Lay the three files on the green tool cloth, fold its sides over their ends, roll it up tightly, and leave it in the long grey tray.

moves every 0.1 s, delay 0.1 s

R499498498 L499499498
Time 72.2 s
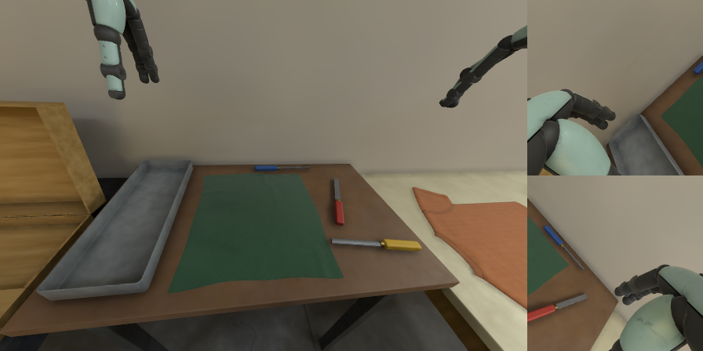C536 R569510304500600500483500599081t513490603i518589604m503590605e619514247 L461510310500600500517500401081t513510603i518411604m503410605e407499252 E490517

B505498496
L499498499 B516492487
B527485479
B531483476
B525487481
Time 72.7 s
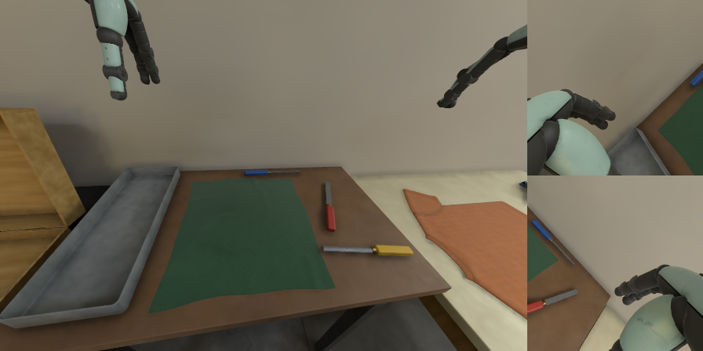C536 R569510305500600500483500599081t513490603i518589604m503590605e618514248 L461510311500600500517500401081t513510603i518411604m503410605e407500251 E490517

B511494491
R496492487
hold
hold
hold
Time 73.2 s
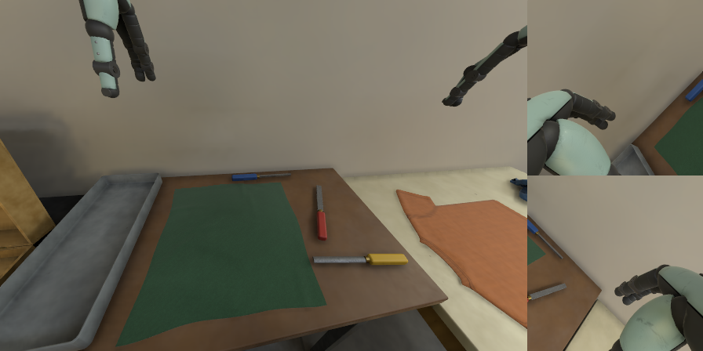C536 R569510304500600501483499599081t513490603i518589604m503590605e619514249 L461509309500600501517501401081t513510603i518411604m503410605e407499253 E490517

L503503508
hold
hold
hold
hold
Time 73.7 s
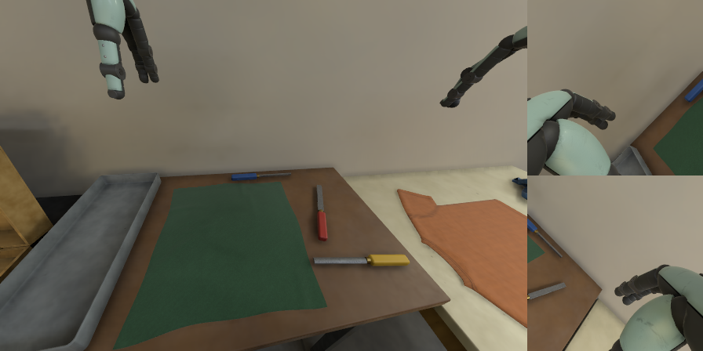C536 R569510304500600500483500599081t513490603i518589604m503590605e619514247 L461510310500600500517500401081t513510603i518411604m503410605e407499252 E490517

E501502
E509519
E521546
E533572
E537581
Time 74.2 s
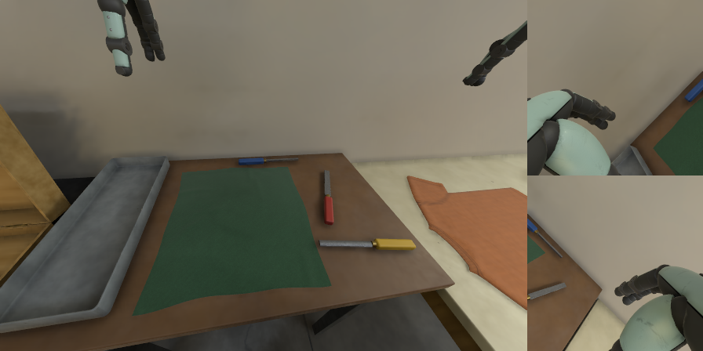C543 R573508302500600500488500599081t513490603i518589604m503590605e619511242 L465508313500600500512500401081t513510603i518411604m503410605e409496258 E493523

E530566
hold
hold
hold
hold
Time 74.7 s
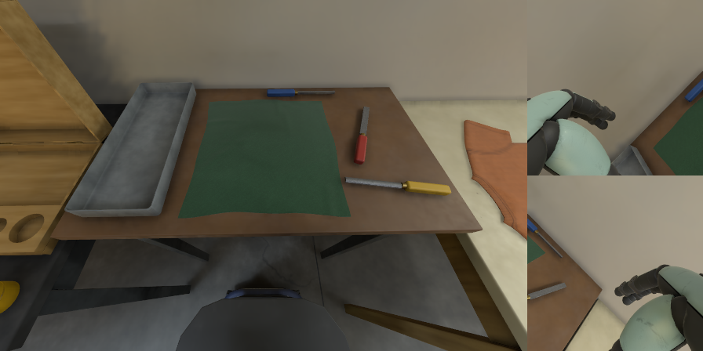C559 R581503297500600500500500600081t513490603i518589604m503590605e621506232 L476502320500600500500500400081t513510603i518411604m503410605e413491272 E500539

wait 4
R501499499
R505502499500499500500
R508505499499497500500
R511509499499496500500e505506494
R514512500499495500500e507509493
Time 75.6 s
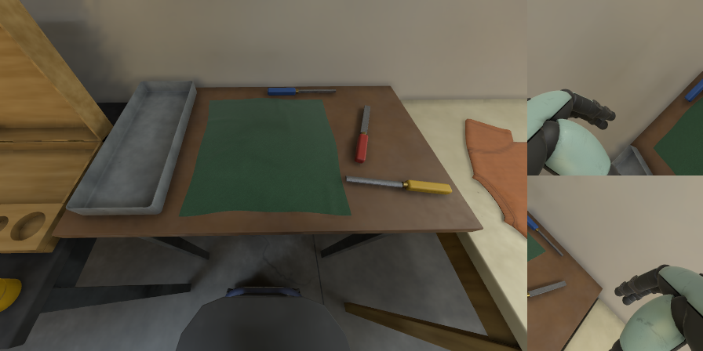C559 R584505297500600499497501600081t513490603i518589604m503590605e623508230 L476502320500600500500500400081t513510603i518411604m503410605e413491272 E500539

R515515502499493500500e509514495
R514521504498490501500e509516497
R511525506498488502500e509519500
R507528509499486503500e509521503
R501531512499483503500e508523508
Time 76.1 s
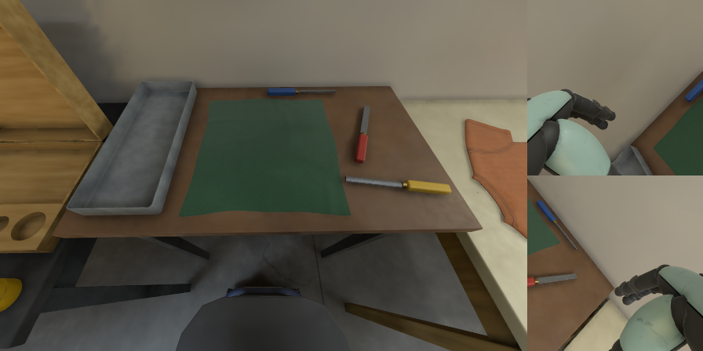C559 R591515299498600496481503598081t513490603i518589604m503590605e627516229 L476502320500600500500500400081t513510603i518411604m503410605e413491272 E500539

R493532515500481503500e506522514
R484533516500479503500e503520518
R476532516500477502500e500518523
R470531515501476501500e498517525
R465527514502476501500e496516527
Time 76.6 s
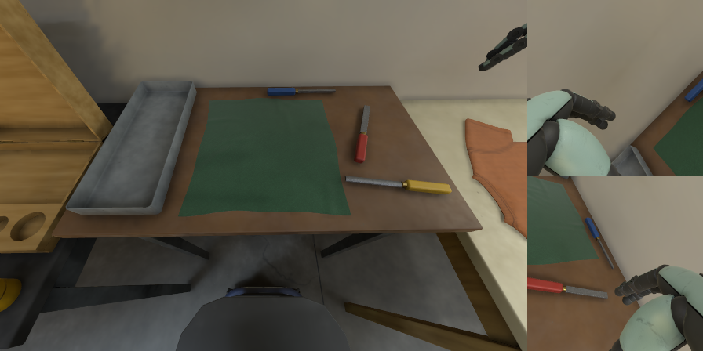C559 R586534308495600494445502584081t513490603i518589604m503590605e630528237 L476502320500600500500500400081t513510603i518411604m503410605e413491272 E500539

R463523511503477500500e494512529
R462520508503478500500e492506527
R464517506503480499500e491504525
R468514504503483499500e490504524
R474510502503486499500e492500517
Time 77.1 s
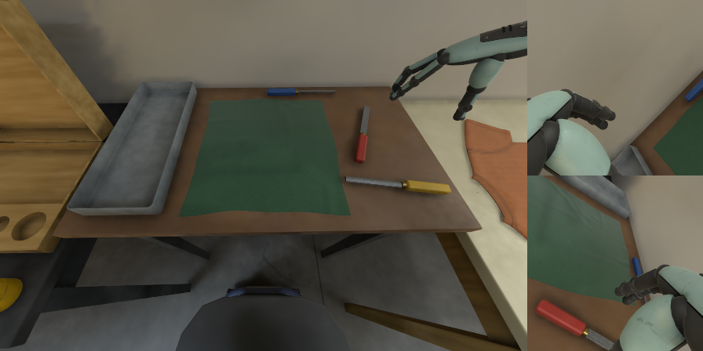C559 R564548315498600497413500550081t513490603i518589604m503590605e625532253 L476502320500600500500500400081t513510603i518411604m503410605e413491272 E500539

R481506500502490499500e493497513
R487503499502494499500e495501510
R493501499501497500500e496502508
hold
hold
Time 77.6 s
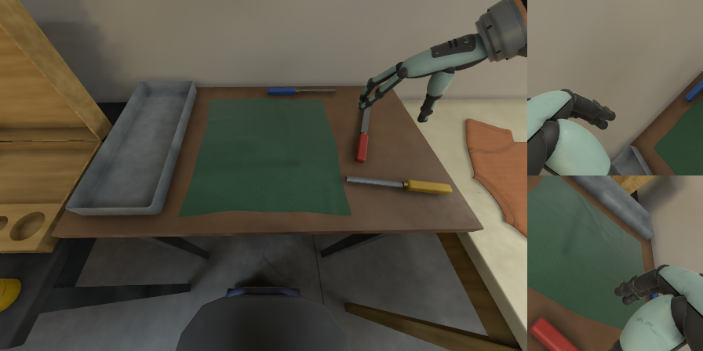C559 R557551316500600500407500537081t513490603i518589604m503590605e623531256 L476502320500600500500500400081t513510603i518411604m503410605e413491272 E500539

hold
hold
hold
hold
R499498498
R499497498
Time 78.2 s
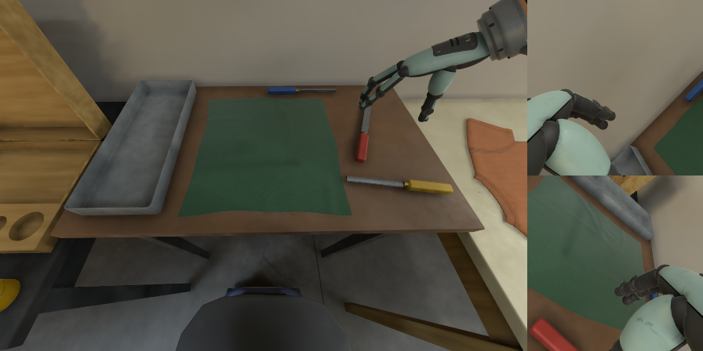C559 R557551316500600500407500537081t513490603i518589604m503590605e623531256 L476502320500600500500500400081t513510603i518411604m503410605e413491272 E500539

hold
hold
hold
R499499499t500505501i500495501m500495500 L502504502t500495501i500505501m500505500
R499500500t500510501i500490501m500489500 L507511507501500500500t500490501i500510501m500511500
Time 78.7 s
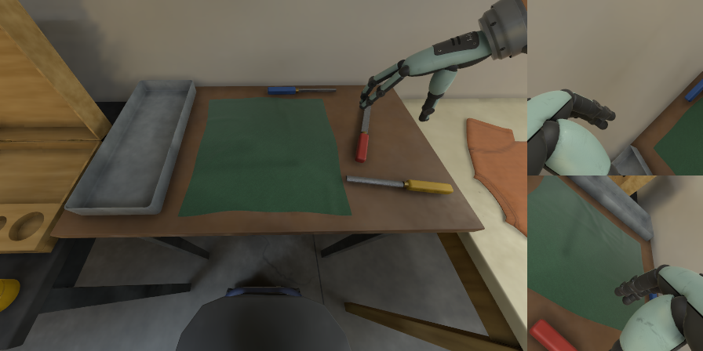C559 R557551315500600500407500537081t513490603i518589604m503589605e623531256 L476502320500600500500500400081t513510603i518411604m503411605e413491272 E500539

R500502501t500511501i500488501m500488500 L512519514503500500500t500489501i500512501m500512500
R500503501t500512500i500488500m500488500 L516527519504500500500t500488500i500512500m500512500
R499503500t500511500i500489500m500488500 L519532522503500500500t500489500i500511500m500512500
R499503500t500511500i500489500m500488500 L520533523504500500500t500489500i500511500m500512500
R499503501t500504500i500499500m500499500 L521533523504500499500t500488500i500511500m500512500
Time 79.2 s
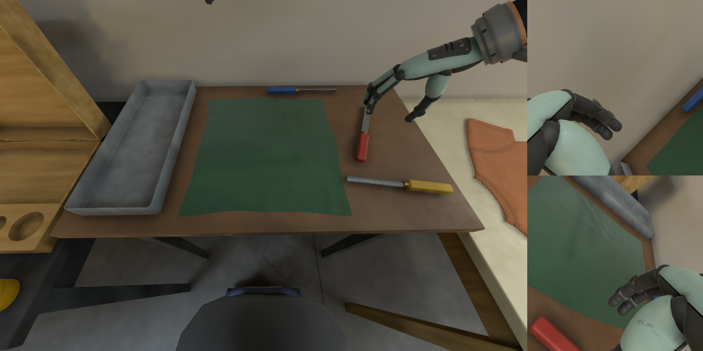C559 R557553316500600500407500537051t513507605i518570606m503571605e623532256 L485516331499600504500504400051t513493605i518430606m504429605e418497279 E500539

R499503501t501513499i500493499m500497499 L521534523504500499500t500492500i500507500m500507500
R500503501t500503500i500496500m500496500 L520534523504500500500t500493499i500505499m500502499
R500504501500500499500t500503500i500496500 L520534523505500500500t500501500i500503500m500502500
R499505501t500504500i500496500m500498500 L520534523505500499500t500497500m500503500
R498507501t501515497i500490498m500496499 L520534523504500499500t501491499i500507499m500504500
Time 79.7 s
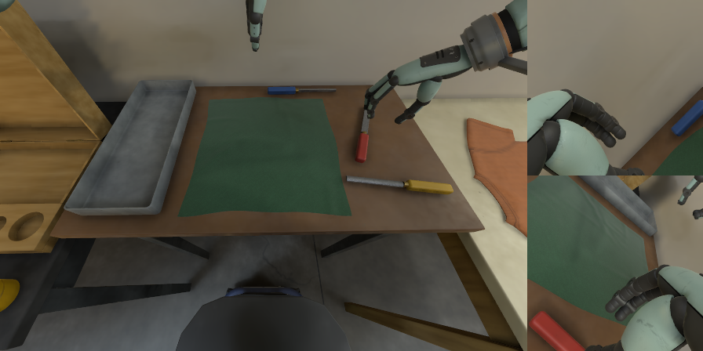C559 R557556317500600500407501537036t513515605i518564605m504565605e623533257 L497536344499599512500512401032t513484604i518439605m504438605e427509288 E500539

R499513503t500499500i500501500m500499500 L520534523504500500500t500499500i500501500m500502500
R499518505 L520533523505500500500t500495499i500504499m500502499
R499517504 L520531524505500499500t499502500i500498500m500500501
R499512503 L520529523504500499500i500498500m500500501
R499506501501500500500 L518525521504500500500
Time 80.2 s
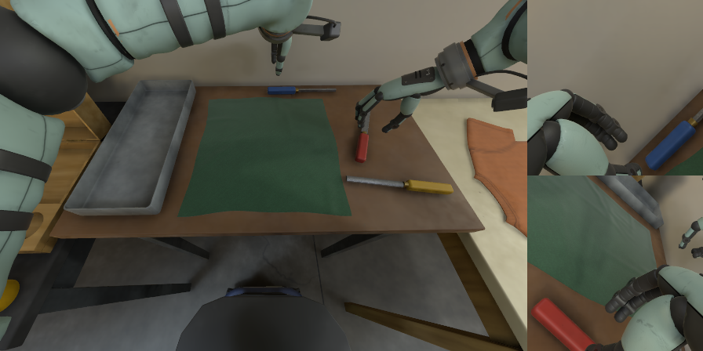C559 R557565320500600499407501537035t513516604i518564605m504563605e623537258 L509555358500598519500519402025t513479604i518443605m504441605e439522294 E500539

L516521519505500500500
L512515514m500500499
L507509509502500499500
L503503504
R499498499
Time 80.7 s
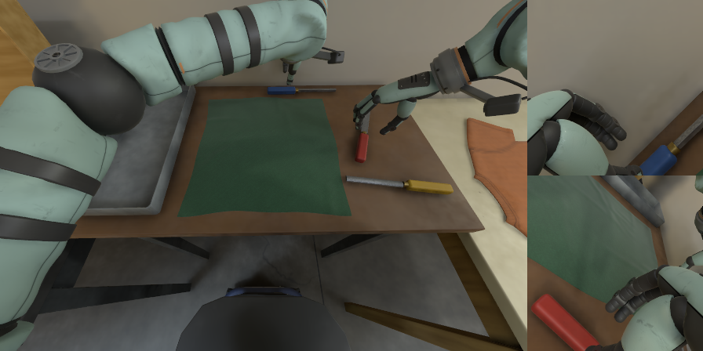C559 R557566320500600500407500537036t513515604i518564605m504563605e623538258 L516565367500597523500523403027t513480604i518441605m504441605e451530295 E500539

L498498499501500500500
hold
R499499499 L499499499
R499505499 L499505500
R499512498 L499511502501499500500
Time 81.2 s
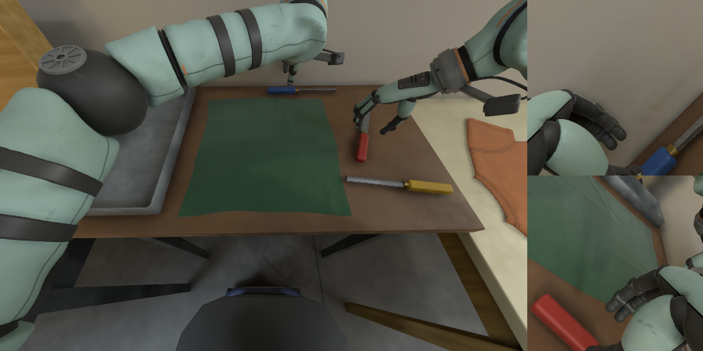C559 R557566320500600500407500537036t513515604i518564605m504563605e623538258 L516565367500597524500524403027t513480604i518441605m504441605e451531295 E500539

R498516498 L499516502
R498518498 L500518501
R499514499 L499515500
R499509499t500503500i500497500m500497500 L498509499t500498500i500502500m500502500
Rt500505500i500495500m500495500 L499504498499500499500t500496500i500504500m500504500
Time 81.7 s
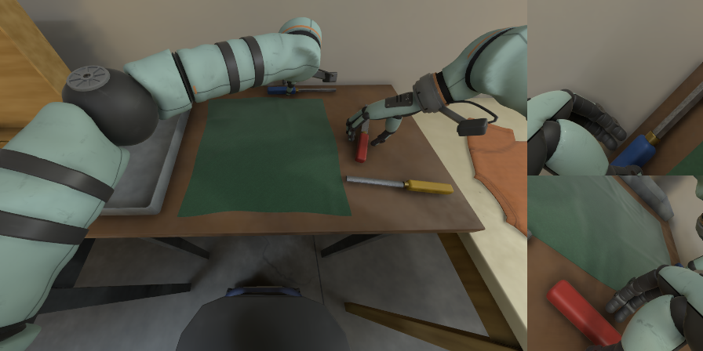C559 R556575320500600500407500537036t513515604i518564605m504563605e623541257 L516574369499597525501525403027t513480604i518441605m504441605e452536295 E500539

R499499499500500500500i500495500m500495500 L499500498497500499500
R500499499t500505500i500495500m500495500 L498499499495500500500t500497500i500504500m500504500
Rt500504500i500495500m500495500 L499499500493500500500t500497500i500504500m500504500
Rt500504500i500494500m500495500 L499499499494500500500t500499500i500504500m500504500
Rt500504500i500494500m500495500 L499499498496500500500t500501500i500499500m500499500
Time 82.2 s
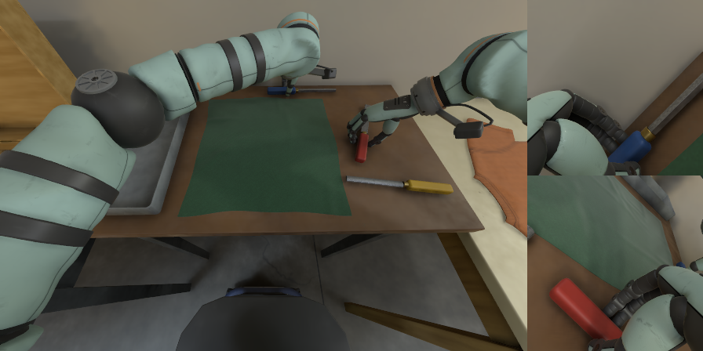C559 R556576320500600500407500537022t513521605i518557606m504556605e624542257 L517576369500599516501516401018t513477604i518446605m504446605e454536295 E500539

Rt500505500i500494500m500495500 Lt501493498i500504498m500501499
Rt499500500i500493500m500499500 Lt501486496i500508497m500503498
Ri500493500 Lt502482495i499511497m500506498
R500498499t500508498i500494498m500497499 L499497498
R500492499t501517495i499491496m500494498 L499491497i499511496m500506498
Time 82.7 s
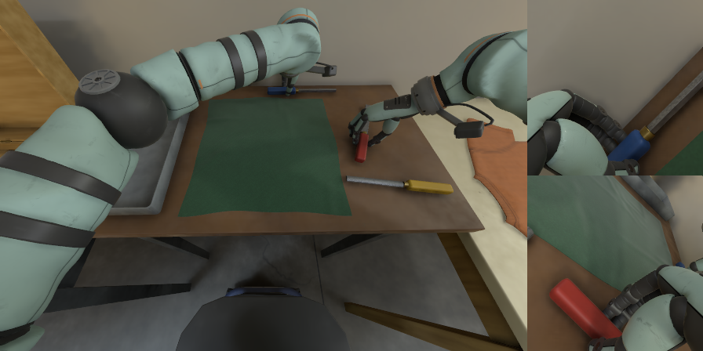C559 R556576320500600500407500537018t513521605i518551607m504553606e624542257 L517576369500599514501514401015t513474604i518447605m503446605e455536295 E500539

R499485499t503523492i499489494m500493497 L499484496i500512496
R498481498 L499480495
R499482498i500488495 L498481495
R499489499t502520493 L498489496
R499495500i499487496m501493497
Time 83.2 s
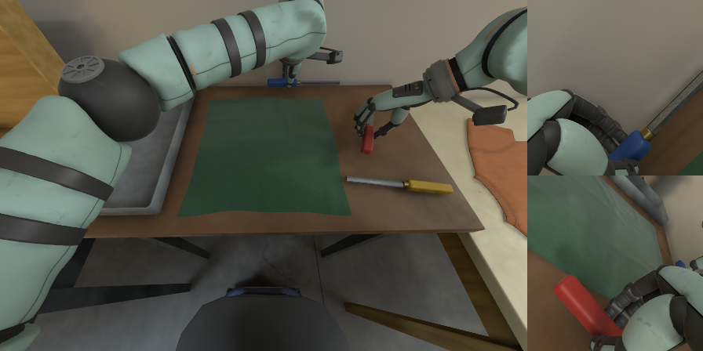C559 R557569320500600500407500537015t513525604i518552605m503552605e623539257 L516568367500599514501514401015t513475604i518447605m503447605e454533295 E500539

hold
L499498499
hold
hold
hold
L498497497
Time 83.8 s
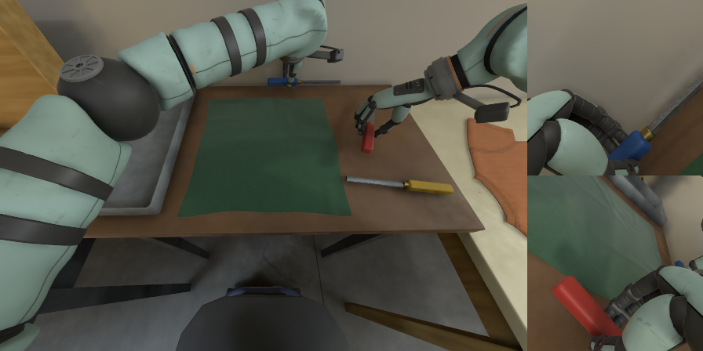C559 R556569320500600500407500537015t513525604i517552606m504552605e623539257 L517568367500599514501514401015t513475604i518447605m503447605e454533295 E500539

Le501497499
L498497497
hold
hold
hold
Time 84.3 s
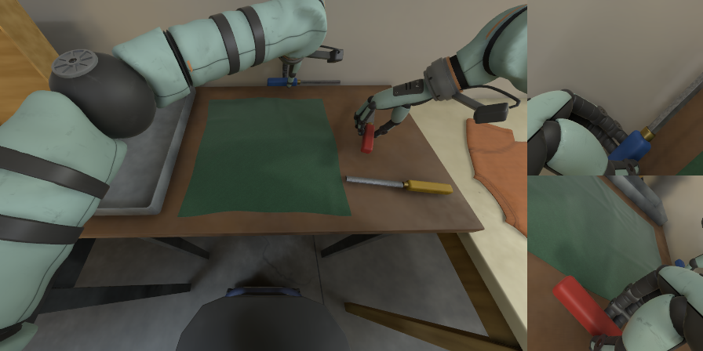C559 R556569320500600500407500537015t513525604i517552606m504552605e623539258 L516568367500599514501514401015t513475604i518447605m503447605e454531295 E500539

R495493499500503500500 L493495495499500500500
R490487498500507500500 L485490490498501500500
R482483497500511500500 L475486485498501500500
R473481496500514500500 L466485480498500500500
R465486494500517500500 L459488477497500500500
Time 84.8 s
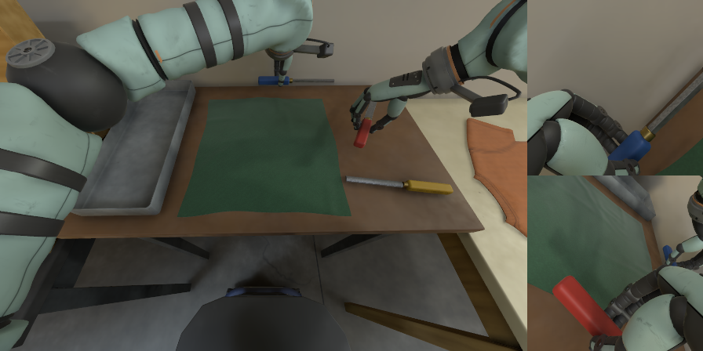C559 R549563319500600499414500551015t513525604i517552606m504552605e621536260 L506563361500599511500511401015t513475604i518447605m503447605e440528295 E500539

R460493491501518500500 L456492477496500500500
R458497490501518500500 L455495477496500500500
R458498490500518500500 L454497476496501500500
R457499490500519501500 L453498476496501500500
R457499490500519501500 L453499477495500500500
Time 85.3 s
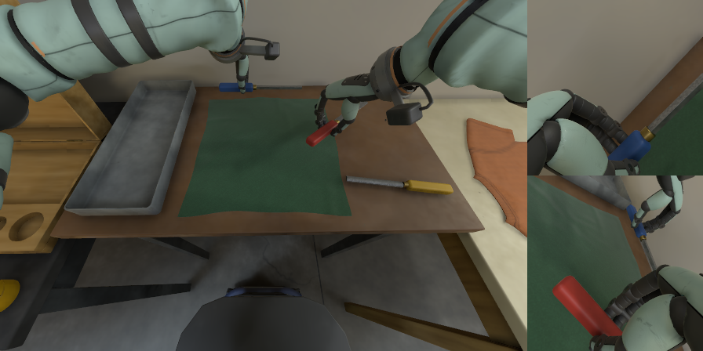C559 R529562315501600500434501575015t513525604i517552606m504552605e613533270 L484562350500600506499506400015t513475604i518447605m503447605e419526292 E500539

R457499490500518500500 L456498477496500500500
R458498490500519500500 L460498479496500501500
R458498490500519501500 L469498484
R459499490500518501500 L480498489498500500500
R463502491500518501500 L491499494
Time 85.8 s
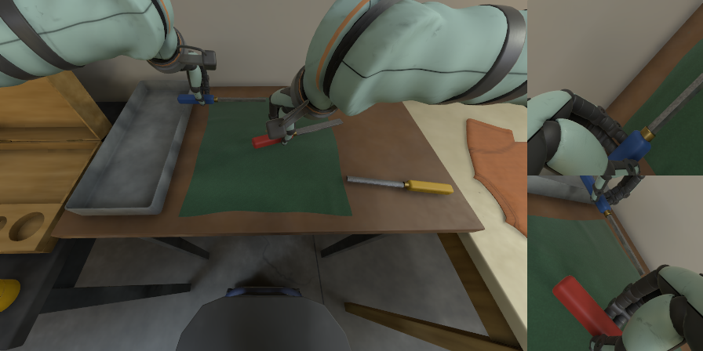C559 R505562311500600500465500594015t513525604i517552606m504552605e591524286 L464562339500600500499500400015t513475604i518447605m503447605e398525281 E500539

R468506492500519501500
R478514494501517500500 L500498499
R488520496501515500500
R496521498500510501500
R500519499500506501500 Lt501483494
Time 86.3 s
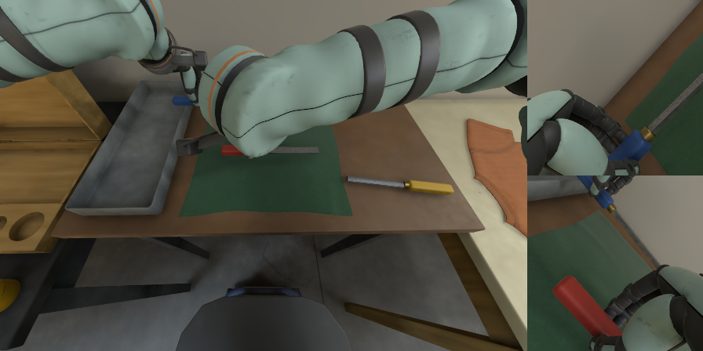C559 R492571308500600500497500600015t513525604i517552606m504552605e567516292 L463562339500600500499500400015t513475604i518447605m503447605e396525280 E500539

R501513499 L502498499
R501507498t501515496i500490497m500494498
R501503498t500505499i500496499m500498499
Rt500499500i500501500m500501500
Rt500499500
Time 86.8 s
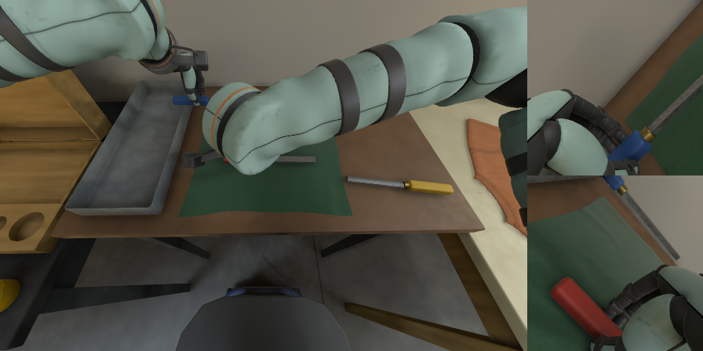C559 R492576308500600500499500600016t513523605i518552606m504552605e566519293 L463562339500600500499500400015t512475604i518447605m503447605e396525280 E500539

Rt500499500i500502500m500502500
Rt500498500i500502500m500503500
Rt500497500i500504500m500504500
hold
Rt500499500i500503500m500502500
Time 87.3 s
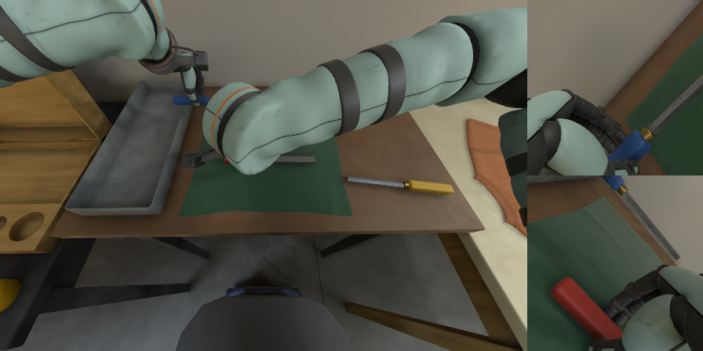C559 R492576308500600500499500600023t513520605i517556606m504556605e566519293 L463562339500600499499499400015t512475604i518447605m503447605e396525280 E500539

Rt500501500
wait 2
R501497499
R501492499
R500487499
R500485499
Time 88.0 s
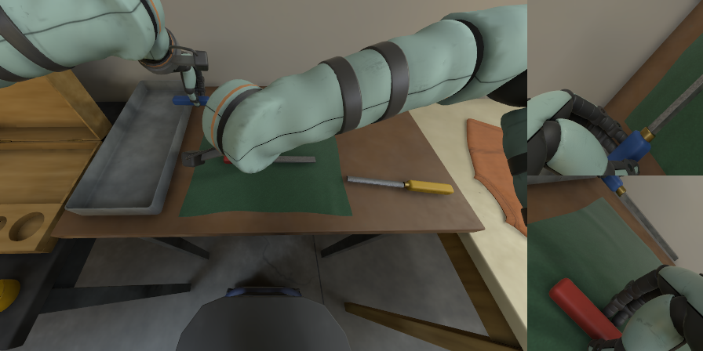C559 R492575308500600500499500600024t513521605i517558606m504558605e566518292 L463562339500600499499499400015t512475604i518447605m503447605e396525280 E500539

R501485498
R501490498
hold
hold
hold
hold
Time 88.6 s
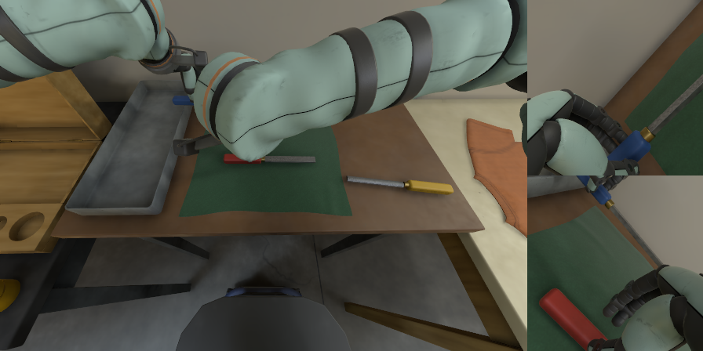C559 R492570308500600500499500600024t513521605i517558606m504558605e566514291 L463562339500600499499499400015t512475604i518447605m503447605e396525280 E500539

hold
R501498499 L502498499
hold
L502498499
R501499499
hold
R501498499 L501497499
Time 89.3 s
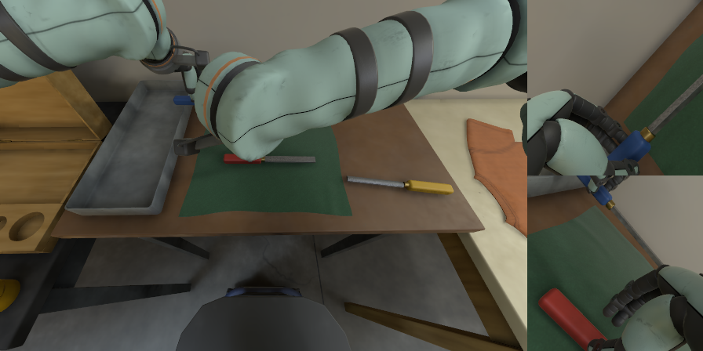C559 R492570308500600500499500600024t513521605i517558606m504558605e566514291 L463562339500600499499499400015t512475604i518447605m503447605e397525280 E500539

R501493498e501495498 L501492498e502494499
R501485498e500480492 L501484497501500500500e502487496
R501477497501500500500e499468487 L500476497e504481494
R501473496e499465486 L500472496e505477494
R501472497e499468487 L500472497t503483494e506478495
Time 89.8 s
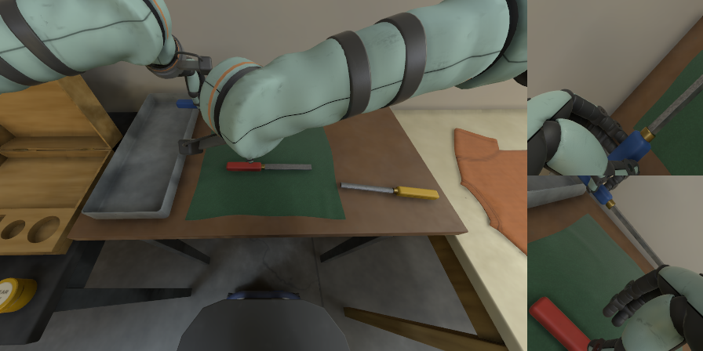C557 R493571312500600501499499600024t513521605i517558606m504558605e566514292 L463562343500600500499500400015t512475604i518447605m503447605e397528283 E500539

R501476500e499474489 L501476500e506481496
R501481501e499479492 L501480501e505483496
R501481500e499480492 L501481500e505483496
R500481499e499481493 L501482499e505484496
R500481499e499481493 L500481499e505483496
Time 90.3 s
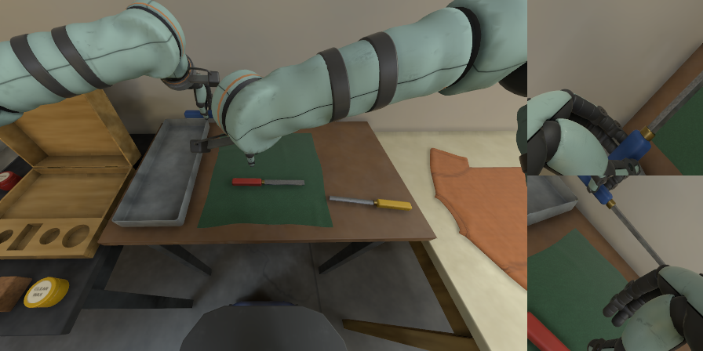C553 R493573320500600501499499600024t513521605i517558606m504558605e566512294 L463565351500600500499500400015t513475604i518447605m503447605e400530288 E500539

R501482499e499481493 L501482499e505484496
R501483499e499482494 L501483499e506486497
R501484501e498482494 L500484501e506485497
R501490500e498487496 L501491500e505490498
R501497500499500500500e499496499 L501498500499500500500e505499501
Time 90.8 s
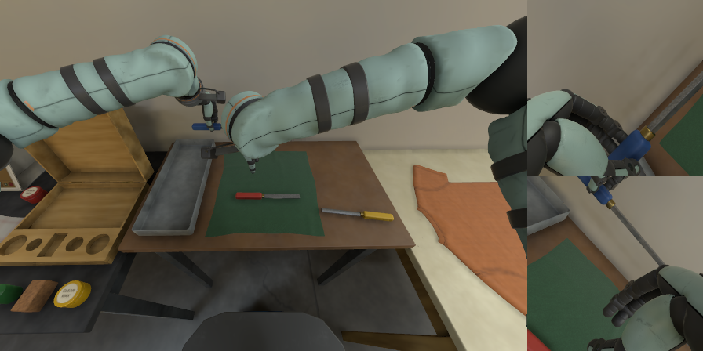C549 R493580330500600501499499600024t513521605i517558606m504558605e564514298 L463572360500600500499500400015t513475604i518447605m503447605e402535293 E500539

hold
L500499500
L500497499501500500500
R500497498
R502498497t500498500i500502500m499502500 L502497497
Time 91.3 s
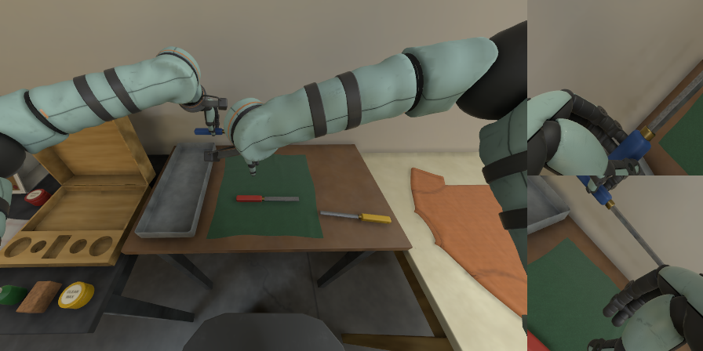C549 R493581330500600500499500600024t513521605i517558606m504558605e564515298 L463574361500600499499499400015t513475604i518447605m503447605e402536293 E500539

R509499496t500494500i500506500m499506500 L506501494
R518501495500501500500 L512507490
R530505494m500504500 L520515485
R540507492500502500500 L527522480
R545508490 L531525476500501500500
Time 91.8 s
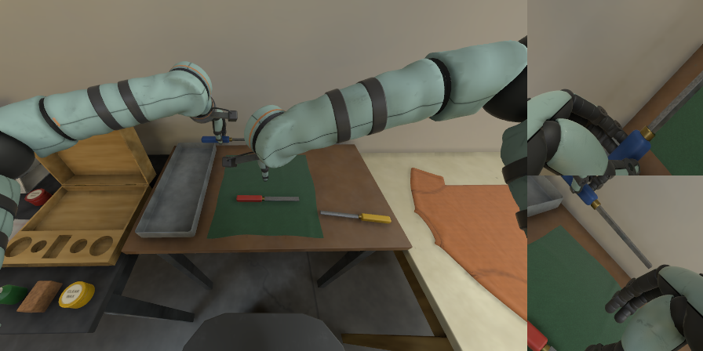C549 R505584328500600500501500600036t513515605i518564606m503564606e576515296 L471581355500600500499500400015t513475604i518447605m503447605e405539295 E500539

R547509490500502500500 L532526475
R547508490500503500500 L532527475t501483494i499511496
R547509490 L531527475
R547509490500502500500 L527528477
R547509490500502500500 L523529481501501500500
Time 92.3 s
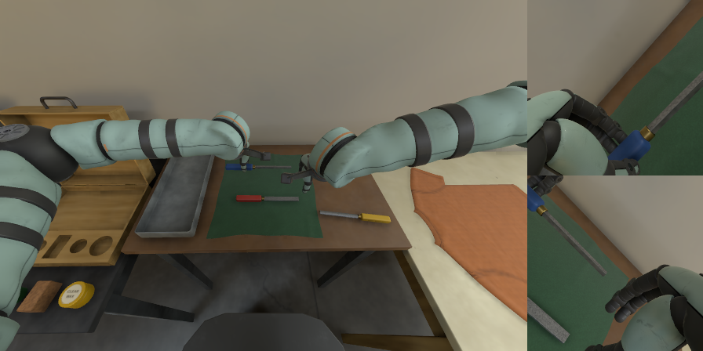C549 R528589323499600500504500600036t513515605i518564606m503564606e595519289 L487596343500600500498500400015t513474604i518447605m503447605e412544300 E500539

R546509490500502499500 L516530487
R545509490500503499500 L508529492
R545509490 L503524496
R544510490500502499500 L500518498500500500500
R541512490500502499500 L499512499
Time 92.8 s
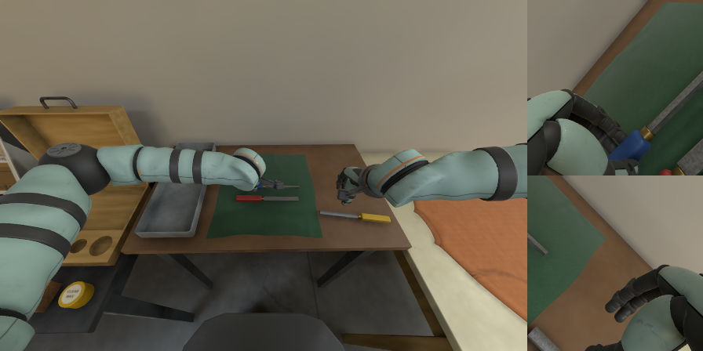C549 R557596318500600501509499600036t513515605i518564606m503564606e620526266 L493613338500600500497500400015t513474604i518447605m503447605e419556302 E500539

R537514490500502500500 L499506499t501488496i499508498m501504499
R534515490500503500500 L499501500t500496499i500502499m500501499
R529514491 Lt500501500i500499500m500499500
R521511494 Lt500501500i500499500m500499500
R513506496500501500500 L498497500t500502500i500498500m500498500
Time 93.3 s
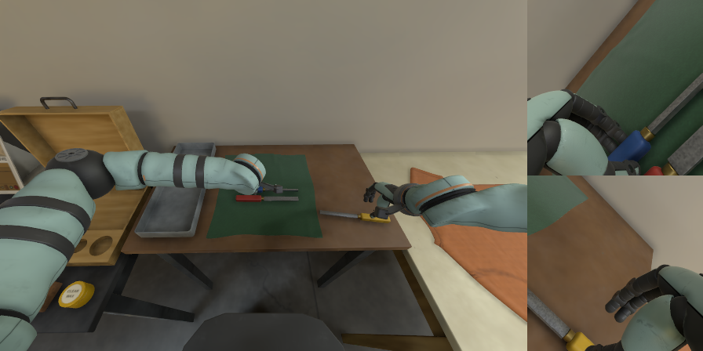C549 R574604314499600501512499599036t513515605i518564606m503564606e627529252 L493615339500600500497500400018t513476604i517446605m503446605e419557302 E500539

R505501497 L498492500i500498500m500498500
R500499498 L499486499
L499484498t500501500
L499486498i500499500m500499500
L500491499t500501500
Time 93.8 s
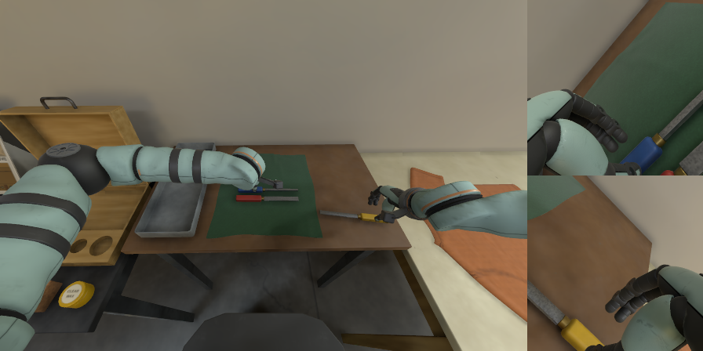C549 R576606313499600501513499599036t513515605i518564606m503564606e628529249 L492610339500600500497500400021t512478604i517444605m504444605e418555302 E500539

Li500499500
Lm500499500
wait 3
R498498499 L498498499
L497499499
hold
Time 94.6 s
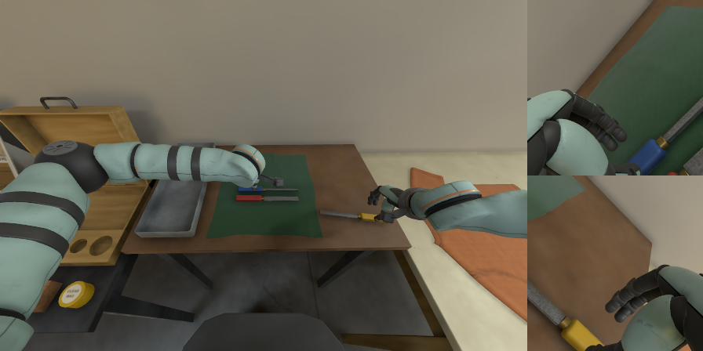C549 R576605313499600501513499599036t513515605i518564606m503564606e628529249 L492608339500600500497500400023t512478604i517443605m503442605e418553302 E500539

hold
R499499499
R499505500
R500512501499500499500
R499517501
R499519500e497505514 L499498500
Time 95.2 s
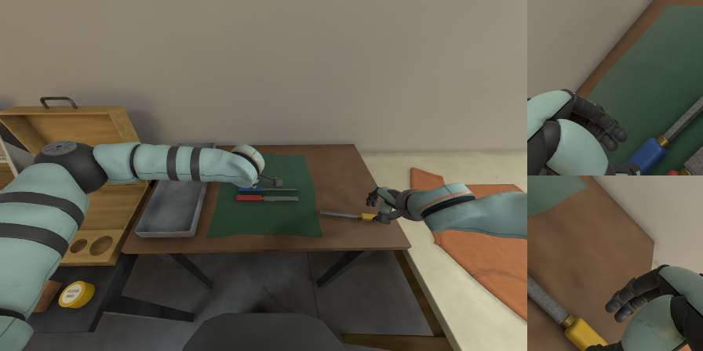C549 R576610313500600500513500599036t513515605i518564606m503564606e627531253 L492609339500600500497500400023t512478604i517443605m503442605e418553302 E500539

R499515499
R499508499
R500503499
hold
hold
